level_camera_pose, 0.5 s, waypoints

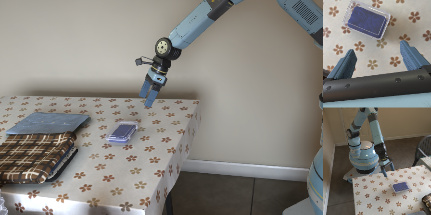R -121 540 1338, -50 86 -11, -26 -2 97, 94. Camera 1460, -4 40 92, 99 10 0
R470635584450586489474498597094

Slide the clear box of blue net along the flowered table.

done
